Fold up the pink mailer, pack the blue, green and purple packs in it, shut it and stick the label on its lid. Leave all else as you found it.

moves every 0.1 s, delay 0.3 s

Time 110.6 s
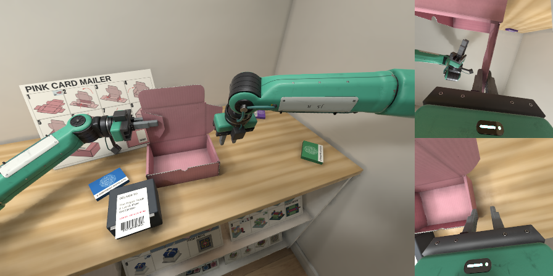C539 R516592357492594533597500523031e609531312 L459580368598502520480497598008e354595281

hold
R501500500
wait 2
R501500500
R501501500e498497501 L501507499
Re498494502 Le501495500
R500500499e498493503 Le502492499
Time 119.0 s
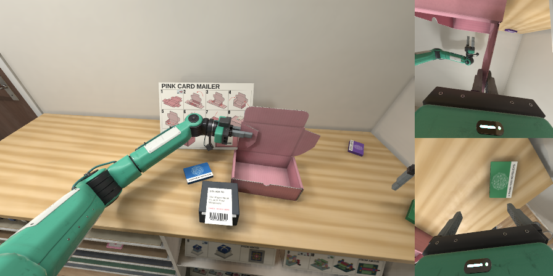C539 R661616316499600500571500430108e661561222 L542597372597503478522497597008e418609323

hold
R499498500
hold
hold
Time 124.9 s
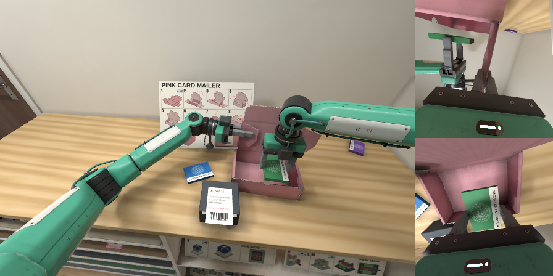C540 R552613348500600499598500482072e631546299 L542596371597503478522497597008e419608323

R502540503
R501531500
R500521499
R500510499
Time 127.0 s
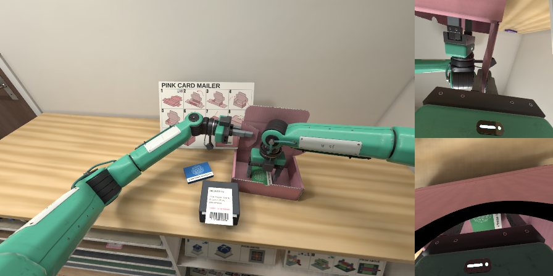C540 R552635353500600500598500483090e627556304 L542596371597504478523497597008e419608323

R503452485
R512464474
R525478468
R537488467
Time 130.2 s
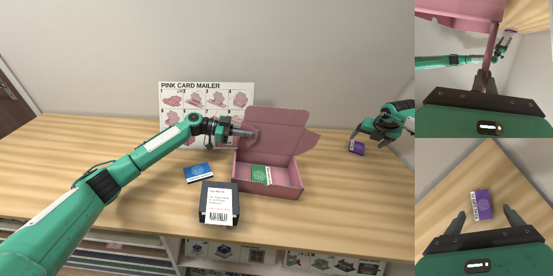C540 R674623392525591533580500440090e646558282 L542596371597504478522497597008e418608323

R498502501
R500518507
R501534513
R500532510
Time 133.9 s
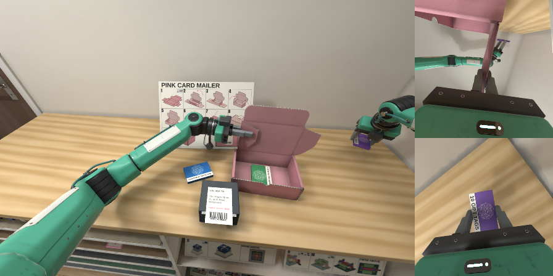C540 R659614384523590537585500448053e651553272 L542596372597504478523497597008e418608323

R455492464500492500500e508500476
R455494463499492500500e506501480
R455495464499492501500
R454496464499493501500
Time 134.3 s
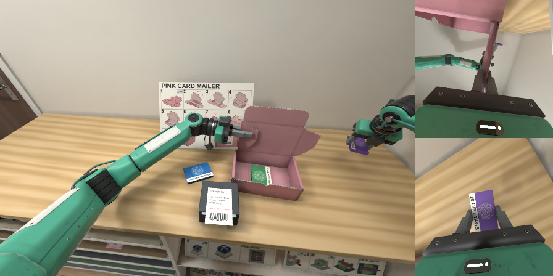C539 R642609370519590539590500456053e656552260 L542596372597504478523497597008e418608323

R454498464500492500500
R455499463500492500500
R455500463499492500500
R455500465499493500500
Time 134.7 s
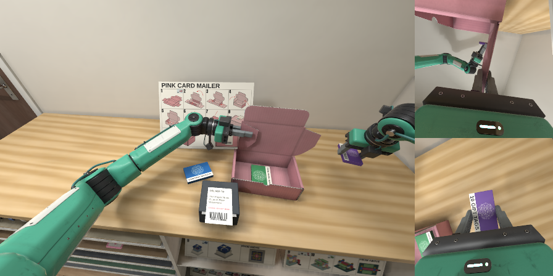C539 R623607355514591540594500466053e658553251 L542596372597504478523497597008e418608323

R453501469500493500500
R451502474500494501500e497494512
R450502483499496501500e493492528
R446502492499497500500e488489543
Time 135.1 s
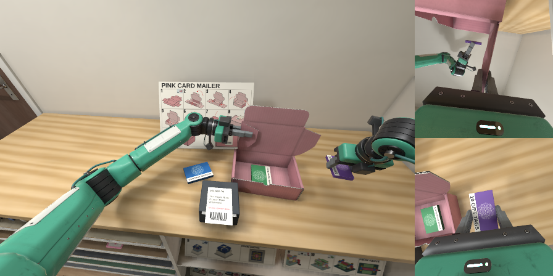C539 R602607339510590542598500478053e659554247 L542596372597504478523497597008e418608324

R445504500
R444503504
R446503510
R448504515
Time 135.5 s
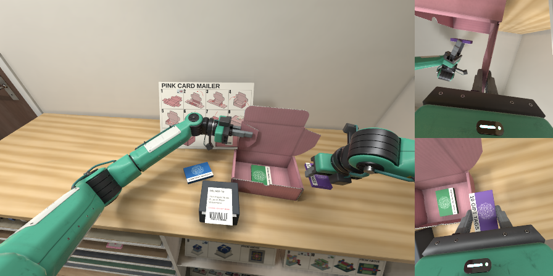C539 R583608335508591541598500482053e657551257 L542596372597504478523497597008e419608324

R452504523
R457506529
R472516532
R486528530e481510523
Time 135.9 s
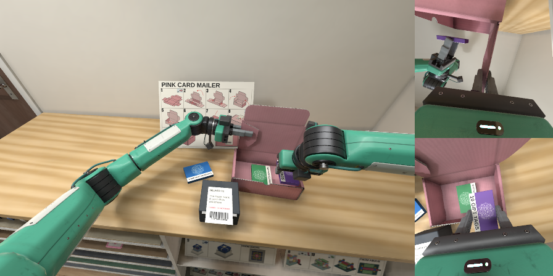C540 R559610341508591541598500482053e642547287 L542596372597504478523497597008e419608324

R496536519e490516513
R500537507e495520507
R502531501e498519503
R501521500e499511502
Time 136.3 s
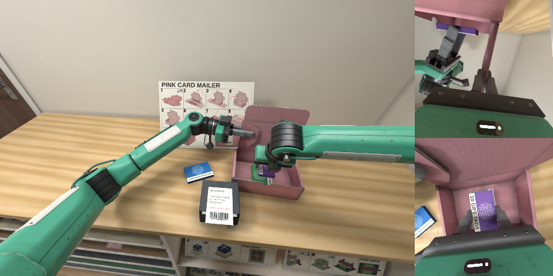C540 R551621353507591541598500482053e632551299 L542596371597504478523497597008e419608323

R500510499
hold
R500500499
hold
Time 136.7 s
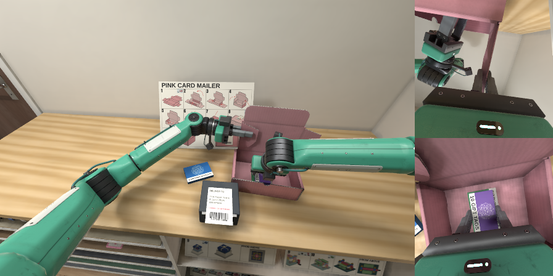C540 R551631353507591541598500482053e632557299 L542597371597504478523497597008e419609323

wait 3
R500500500
hold
hold
R500499499
hold
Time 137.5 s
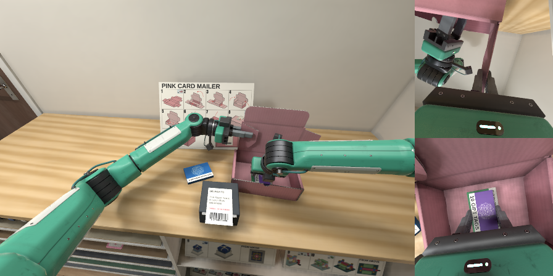C540 R552632353507591541598500482053e632557299 L542597371597504478523497597008e419608323

R499499499500500500518
hold
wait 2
R500491499
R500477499499500500500
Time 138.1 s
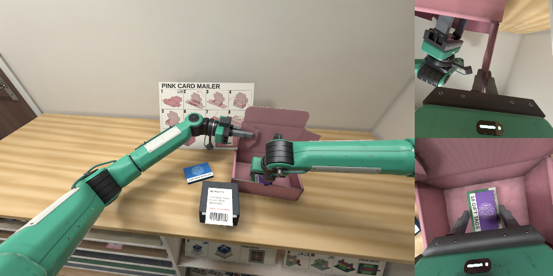C540 R552632353507591541598500482071e632557299 L542597371597504478523497597008e419608323

R499463495494500501500
R498455487488500502500
R505460478486500503500
R519473470487500502500
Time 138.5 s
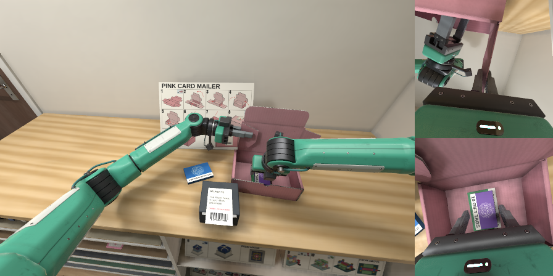C540 R552626353507591540598500483071e633553298 L542597371597504478523497597008e419608323

R534487468489500502500
R544493471490500502500
R549495477491500501500e530502456
R553496485491500501500e526503457
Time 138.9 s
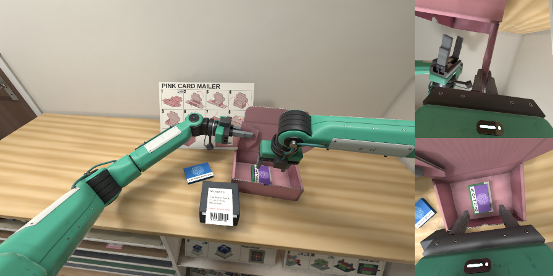C540 R557612343504597523598500483071e640548289 L542597371597504478523497597008e419608323

R553496490491500501500e521505461
R552496493491501502500e516506466
R545496496491502503474e512505473
R534496500491504506500
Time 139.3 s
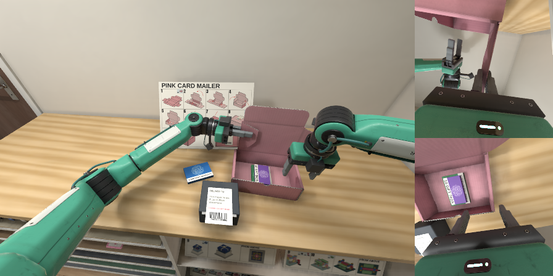C540 R577609335501599510598501483071e652549271 L542597372597504478523497597008e419608323

R522497503491507508500
R511497506491509510500
R504497508491510511500
R501498510491511513500
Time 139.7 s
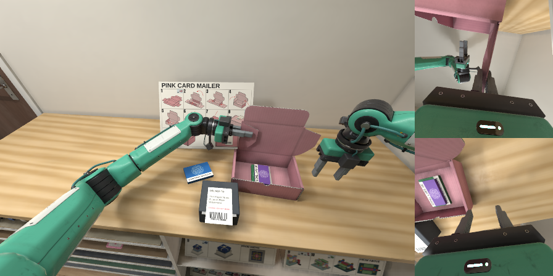C539 R595608334494600498597506478045e655551261 L542596372597504478523497597008e418608323

R500498510491511513500
R500497510491511513500
R499496510491511513500
R500496510492511513500
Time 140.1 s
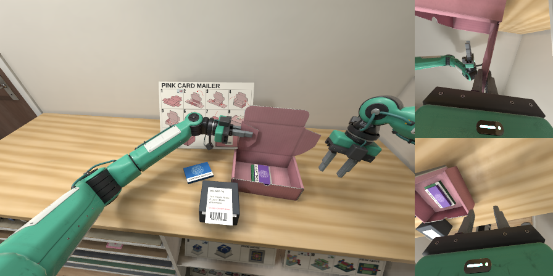C540 R597607338475596487591518462045e655552263 L542596372597504478523497597008e418608323

R500497510492511513500
R501496511491511513500
R501496511491511513500
R502495512491511513500
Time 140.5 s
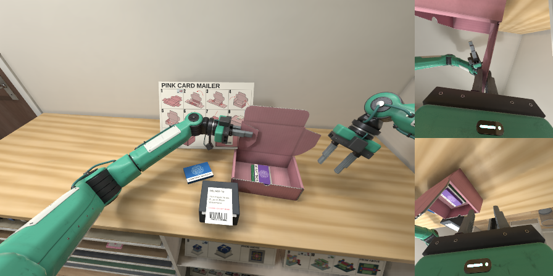C540 R597606342455587481579529446045e654555265 L542596372597504478523497597008e418608323

R503495512491511513500
R504495513492511513500e496503508
R505495513492511513500
R505494513491511513500
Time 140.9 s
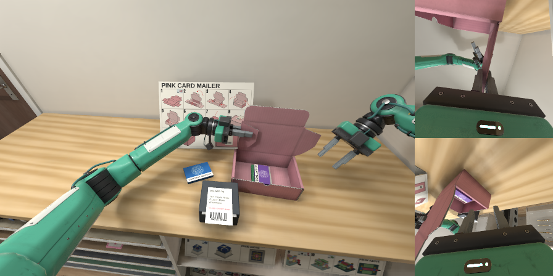C540 R598604347436574479563534430045e653557268 L542596372597504478523497597008e418608323

R505495513491511513500
R505494514491511512500
R506494514491511513500
R506494514491512513500
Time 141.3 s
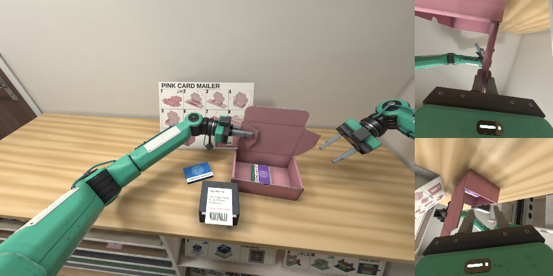C540 R601602353420557482544535417045e652560271 L542597372597504478523497597008e418608323

R505495514492511513500
R505493516492511513500
R503493517491511513500
R502493519491511513500
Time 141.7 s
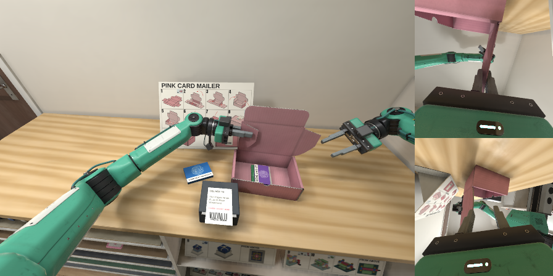C540 R604600359408539490523530407045e651563273 L542597371597504478523497597008e418608323

R500493521491511513500
R498493523491512513500
R497493523491512513500
R498492523492511513500e493508511
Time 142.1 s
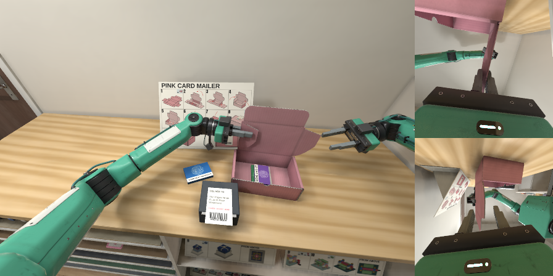C540 R605598367402520501503520402045e649568276 L542597372597504478523497597008e418608323

R498494518494509510500
R499497509497505505500
L499505499
R499499499
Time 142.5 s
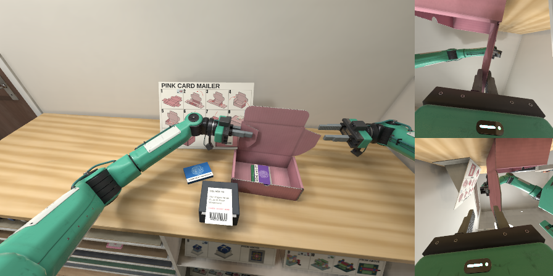C540 R605595377401502515485506401045e647571278 L542597371597504478523497597008e418608323

hold
hold
hold
R498499499
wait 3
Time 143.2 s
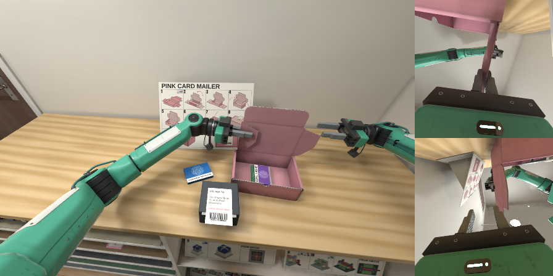C540 R605595378402500518482504402045e647572278 L542597372597504478523497597008e418608323

hold
Re498512501
Re498518499
R499499499e498518499
Re497516500
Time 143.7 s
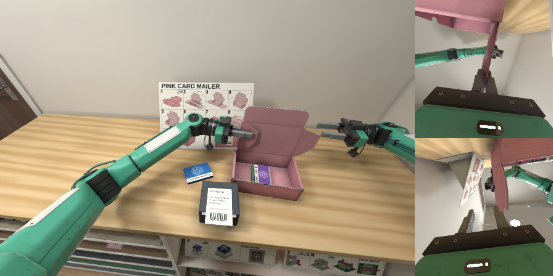C540 R605595378402500518482505402045e647573278 L542597372597504478523497597008e418608323

Re496518501
Re495519501
Re494520502
Re493520502
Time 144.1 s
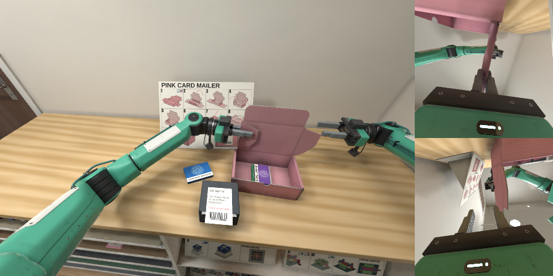C540 R605594378402500518482504402045e647579276 L542596372597504478523497597008e418608323

Re493519503
hold
hold
hold
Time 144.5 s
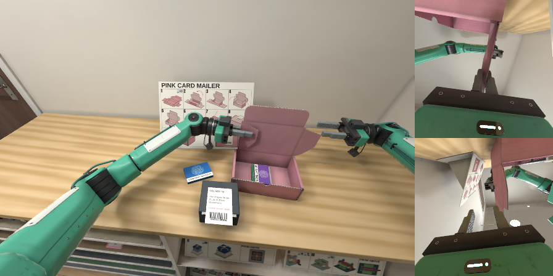C540 R605594378402500518482504402045e645587276 L542596372597504478523497597008e418608323

R485499499
R471499498
R467500495
R472500490501500499500
